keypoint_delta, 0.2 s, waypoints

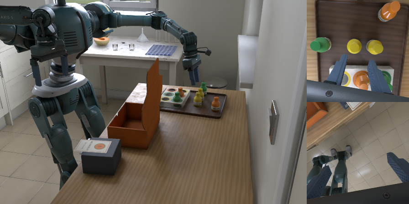R -358 397 1079, 0 100 0, -54 0 -84, 110. L 201 574 1490, 19 97 -11, -48 -1 -88, 40. Base. Camera 1536, 0 42 91, 100 1 0

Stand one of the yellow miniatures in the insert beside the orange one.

R500500500 L524500499502500500502500500 B500500500
